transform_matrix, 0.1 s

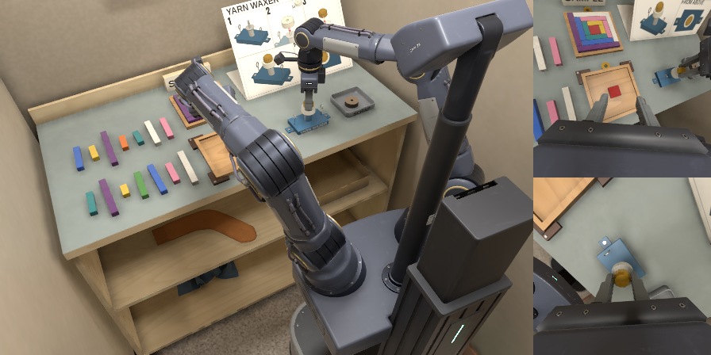R 507 6 934, 0 0 -100, 89 -45 0, 30. L 448 285 1028, 47 -33 -82, -31 -93 20, 50. Camera -449 482 1742, 65 -22 -73, -37 -93 -5
right matrix: 0.446 0.895 0.003 0.507 0.895 -0.446 -0.001 0.006 0.000 0.003 -1.000 0.934; gripper: 0.030
left matrix: 0.826 -0.309 0.472 0.448 -0.158 -0.930 -0.333 0.285 0.541 0.200 -0.817 1.028; gripper: 0.050

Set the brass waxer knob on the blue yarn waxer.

right matrix: 0.442 0.897 0.003 0.506 0.897 -0.442 -0.002 0.007 -0.001 0.004 -1.000 0.933; gripper: 0.045
